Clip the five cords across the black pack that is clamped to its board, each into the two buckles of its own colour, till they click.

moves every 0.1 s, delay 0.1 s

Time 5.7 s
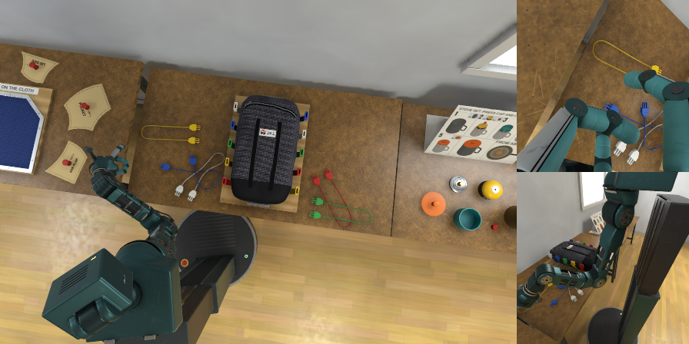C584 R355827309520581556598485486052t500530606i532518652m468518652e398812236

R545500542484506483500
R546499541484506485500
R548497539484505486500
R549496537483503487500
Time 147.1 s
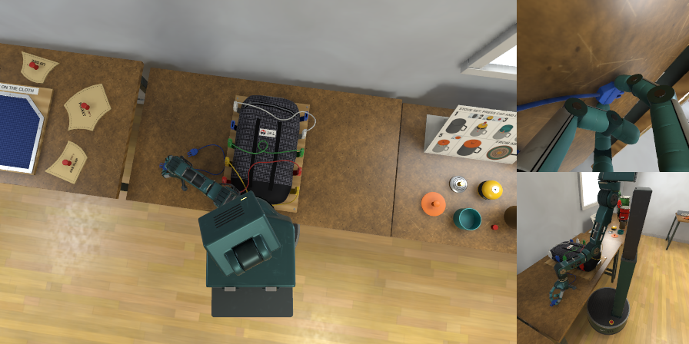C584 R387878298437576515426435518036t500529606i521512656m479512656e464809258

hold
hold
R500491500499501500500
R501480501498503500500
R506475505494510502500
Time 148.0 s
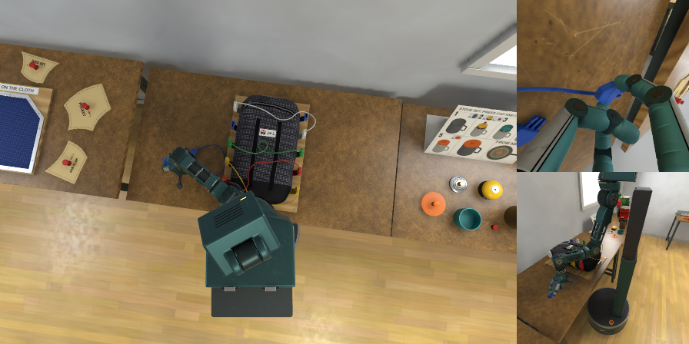C584 R394864304438576520445440558036t500529607i521512656m479512657e469810259

R523480517477531507500
R524478518477531507500
R525477519477530507500
R527476519476530507500
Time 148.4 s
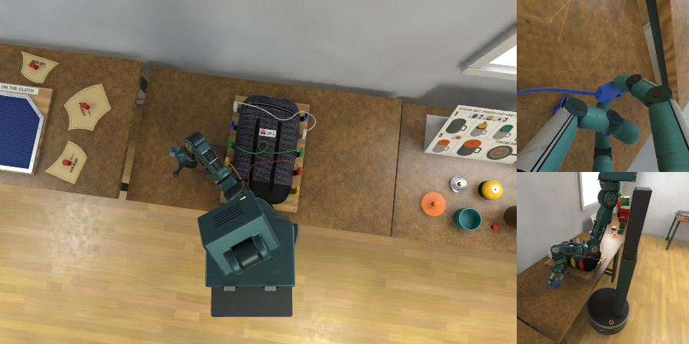C584 R404854312440577521486464592036t500530606i521512656m479512657e474811262

R528475520476530508500
R529474521476529508500
R531473522475528508500
R533472522474528508500
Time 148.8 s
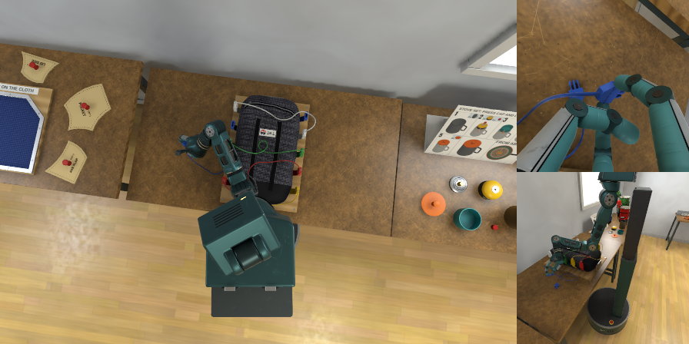C584 R417842321440578519531501595036t500529606i521512656m479512657e480810266

R535472522474527509500
R538472522474527509500
R540473522473526509500
R542476521472526510500
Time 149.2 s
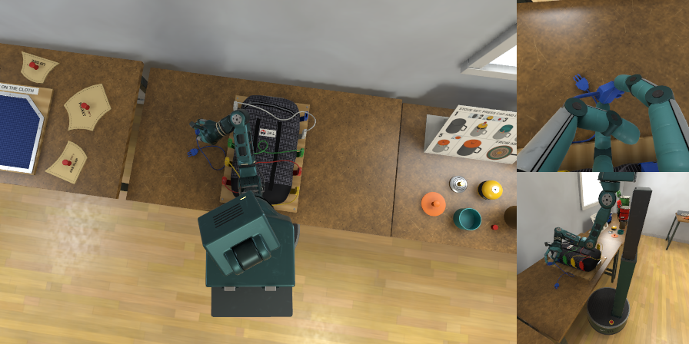C584 R434830331436576513562541567036t500530606i521512656m479512657e487809271

R545479520472526511500
R548484519473525512500
R548490517475524511500
R543500513479521509500
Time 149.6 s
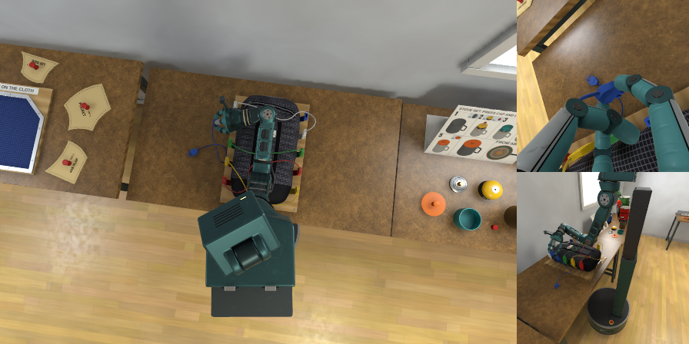C584 R454823339428569508569570517036t500530606i521512656m479512657e496808274

R536508509484517508500
R524515505490512505500
R512516502495506502500
R505511501498503500500
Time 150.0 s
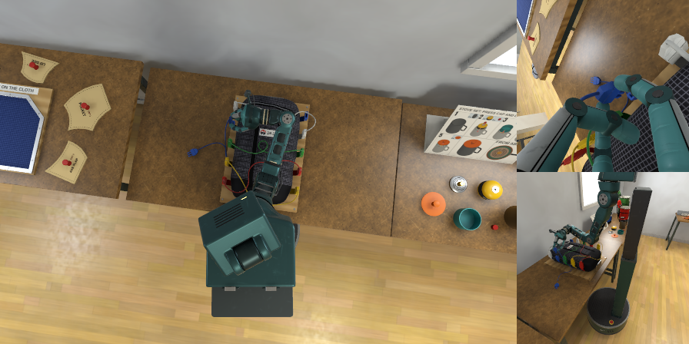C584 R465827342424564510563577492036t500529606i521512656m479512657e500808272

hold
hold
hold
hold
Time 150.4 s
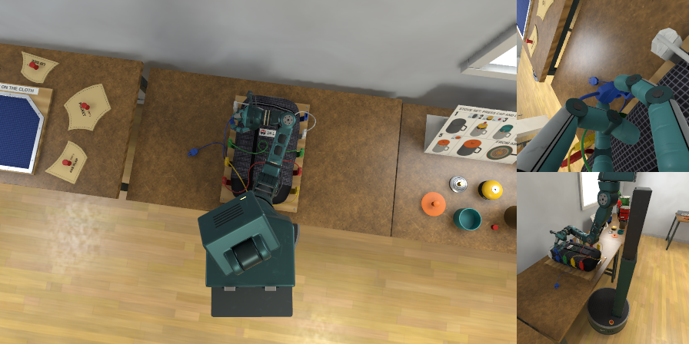C584 R466828342424564511563577491036t500530606i521512656m479512657e500808271

hold
hold
hold
hold
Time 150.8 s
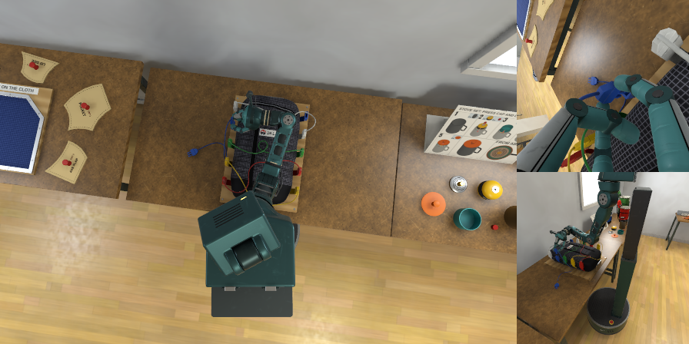C584 R466829342424564511564577491036t500529606i521512656m479512657e500808271

hold
R499506500500497500500
R497512500500495500500
R498513501
R499511501
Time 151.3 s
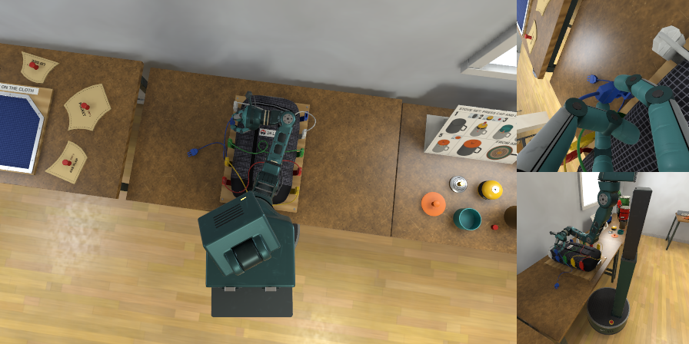C584 R465832342424564508564577494036t500530606i521512656m479512657e500808274

R500509500
R500507499
R500508499
R500509500
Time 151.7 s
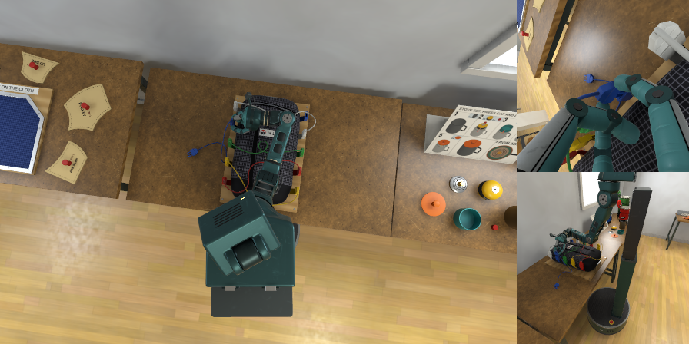C584 R465836342424564508564577494036t500530606i521512656m479512657e500808274

R500510500
R499512500
R498513500
R497513500
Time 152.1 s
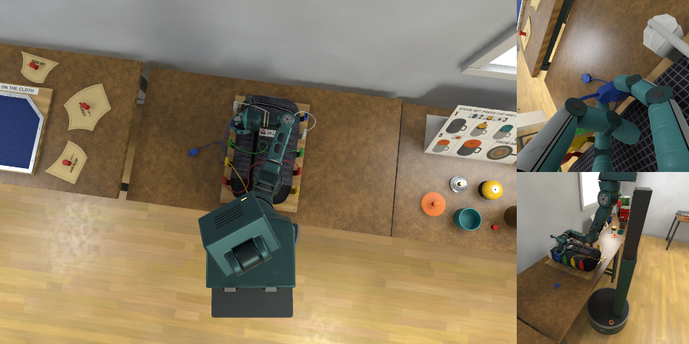C584 R465839342423564508563577494036t500529606i521512656m479512656e500807274

R497513500
R497514500
R496513501498499499500
hold
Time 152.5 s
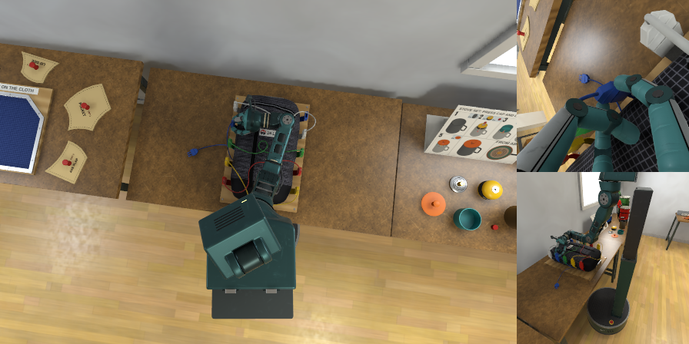C584 R465840342423564509563577495035t500530606i521512656m479512656e500807275

R498505500
R498502500
R499500500
R500498500
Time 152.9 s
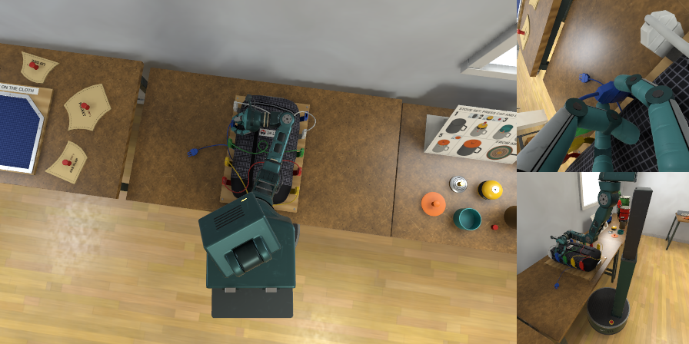C584 R465840342424564507564577494036t500529607i521512656m479512656e500807275

hold
hold
Ri501501499m499501499
Ri518510500m486508500
Ri517510499m482510500
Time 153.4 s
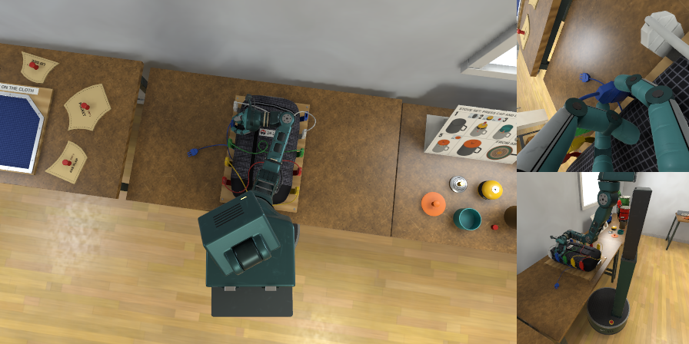C584 R465840342424564507564577494038t500530606i523513656m477513657e500807275

R500499500i518510499m481511499
Ri503502498m495503498
Ri496498498m504498497
Ri493496498m507496497
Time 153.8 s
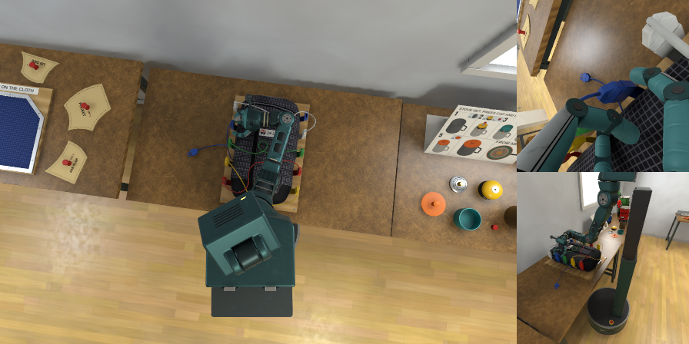C584 R465839342424564507564577494062t500530606i538522655m462522655e500807275

Ri495497498m505497498
hold
hold
R510495499
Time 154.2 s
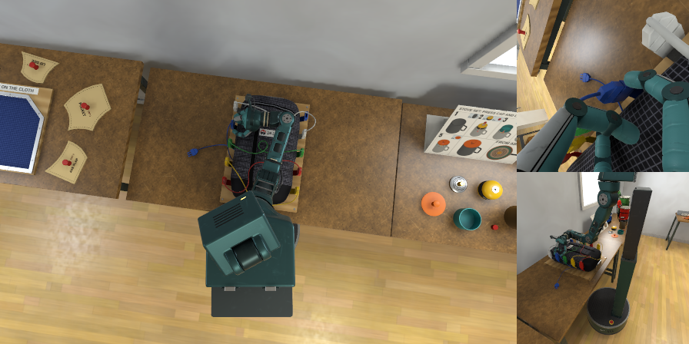C584 R465839342424564507564577494052t500529607i532518653m468519653e500807275

R522489498
R532481497
R534475497501500500500
R520468501504497499500
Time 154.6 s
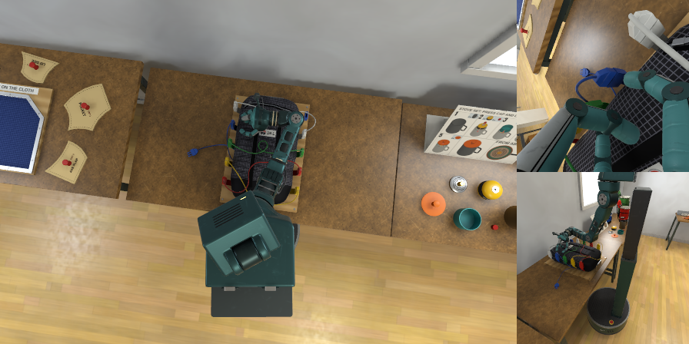C584 R477832341424564508564577495052t500530606i532518653m468519653e505806275

R500465507510493499500
R474472515519487497500
R454483520527483496500
R444492522532482496500
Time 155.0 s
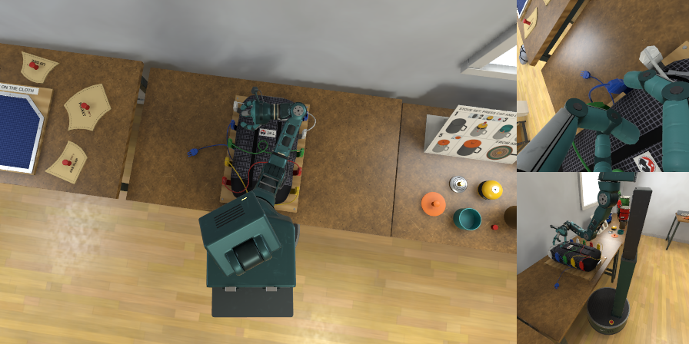C584 R468820347425565512565571526052t500529606i532518653m468519653e503803282

R443498520535482496500
R445505514537482496500
R448511509539482496500
R453518503539481495500
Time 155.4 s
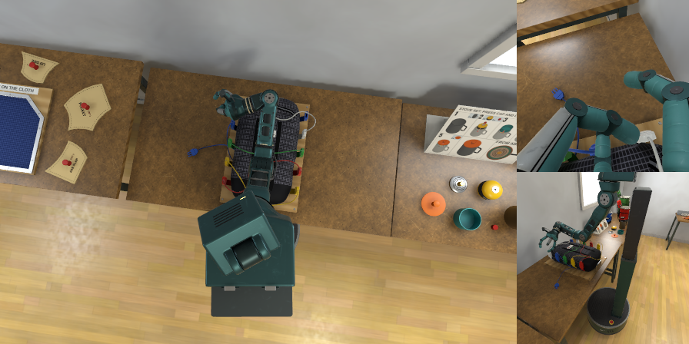C584 R444822354423559526554538575052t500530606i532518653m468519653e493801287

R457523497538479494500
R464525490537476494500
R469525485536474493500
R474525482534472493500
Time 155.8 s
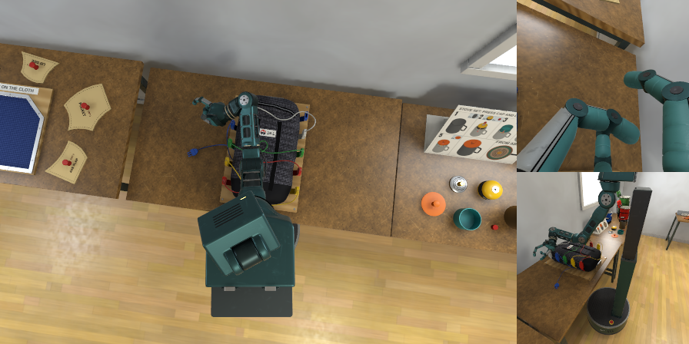C584 R427832350418550528524485596052t500529606i532518653m468519653e485802285

R478523479532470492500
R482521478530469492500
R484519478528468491500
R487518478527466491500
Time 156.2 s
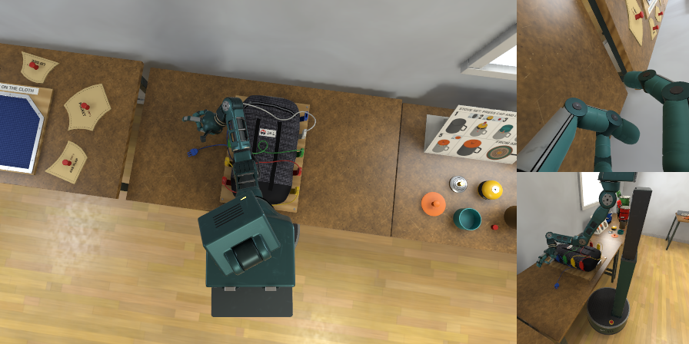C584 R419842340414550512477443579052t500530606i532518653m468519653e479803283

R489517478526465491500
R492517478525464492500
R495517478524464492500
R498516478522464492500
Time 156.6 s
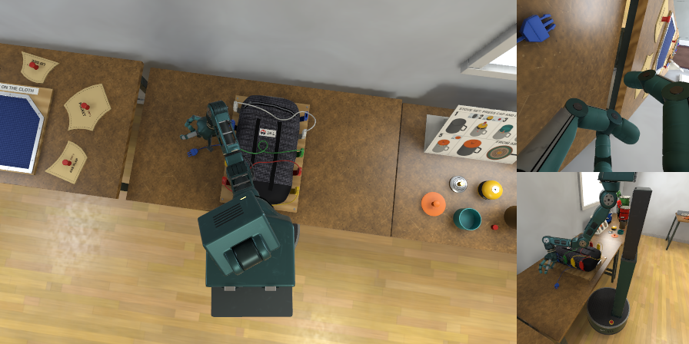C584 R415850330421561488439426529052t500530606i532518653m468519653e474804280

R500516479521464493500
R504514481518467494500
R506512483514471495500
R506509488510477496500
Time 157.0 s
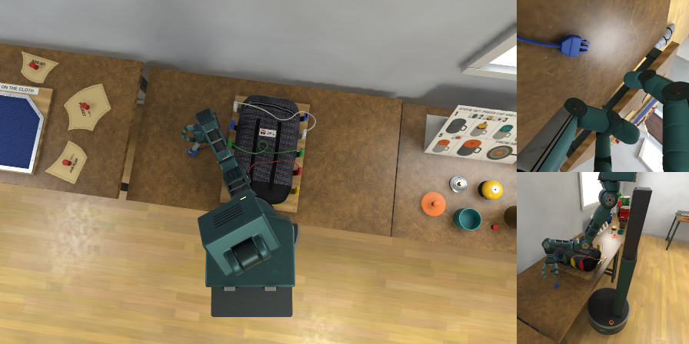C584 R417856321438573470431432475052t500529607i532518653m468519653e471805275

R506507491507483497500
R504503495504491499500
R501501498
R500500500500500500500
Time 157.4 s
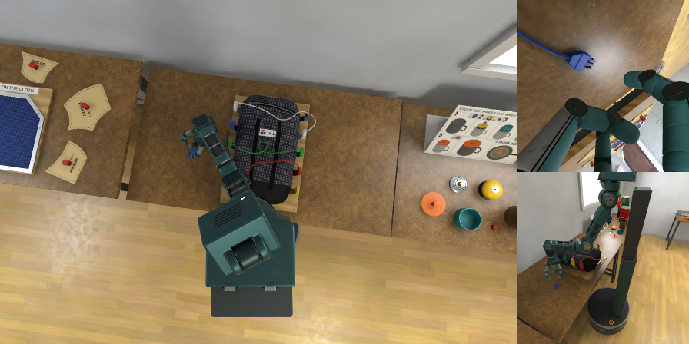C584 R419858318445576466435436460052t500530606i532518653m468519653e471806273

hold
R500501500
R500505500e500505500
R500512500e500512500
R500515500e500516500
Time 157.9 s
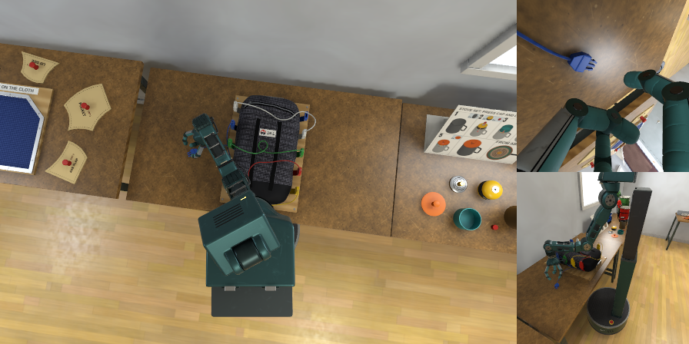C584 R419861318445576466435436460052t500529606i532518653m468519653e471809273

R500512500e500514500
R500506500
hold
hold
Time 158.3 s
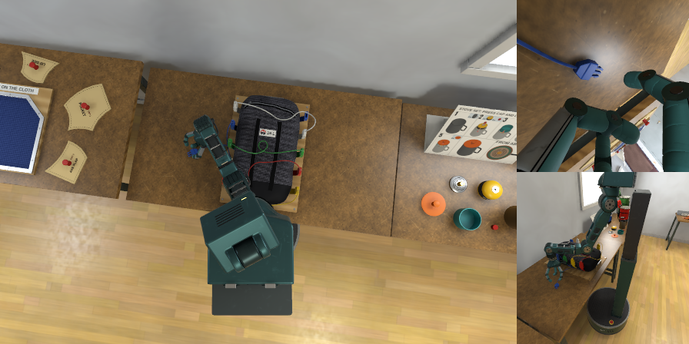C584 R419864318445576466435435460052t500530606i532518653m468519653e471812273

hold
hold
R499511501500505500500
R499523502501509500500
R499526501501507500500
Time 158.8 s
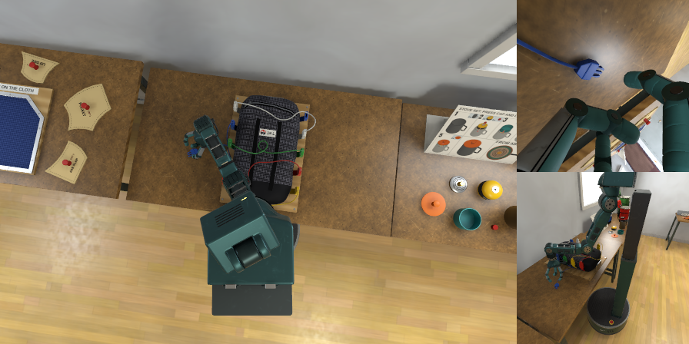C584 R418868319444576469433436463052t500530606i532518653m468519653e472813272

R500523500
R500518500
R500513501
R500508501
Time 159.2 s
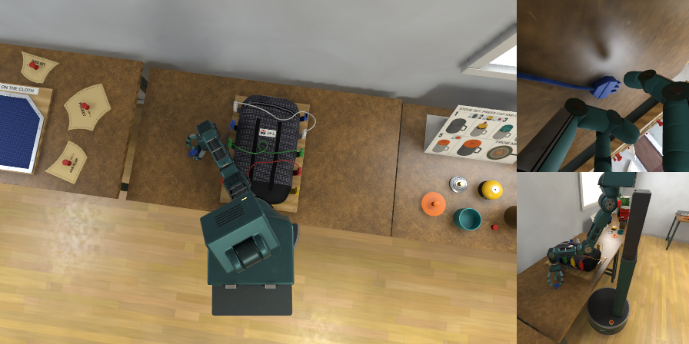C584 R418877319442577471432436466052t500529607i532518653m468519653e472813272

R500504500
R500502500
hold
hold
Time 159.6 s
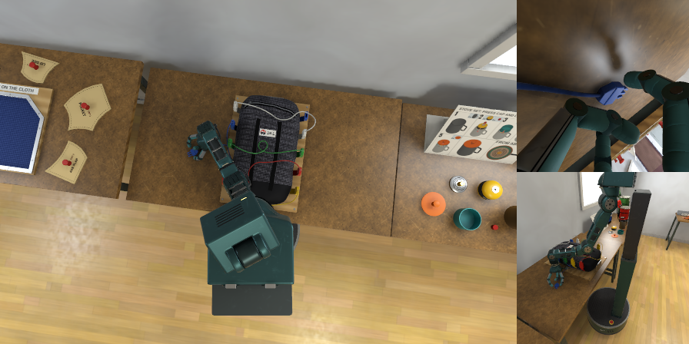C584 R418879319442577472431436466052t500530606i532518653m468519653e471813273

hold
Ri491495500m508495500
Ri485491500m516491500
Ri484491500m516491500
Ri488493499m513493499
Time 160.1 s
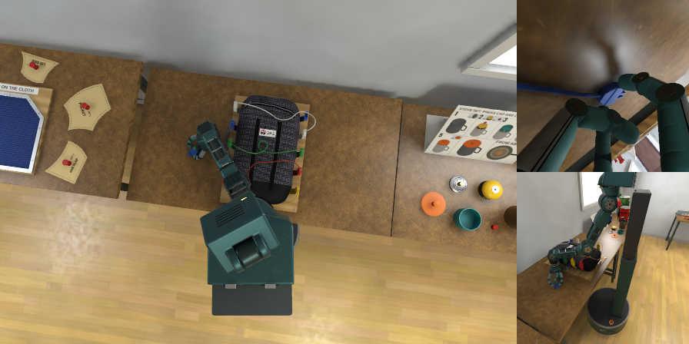C584 R418879319442577472431436466038t500530606i522513654m477513654e471813273

Ri486492498m514492497
Ri481489495m520488494
hold
Ri481489493
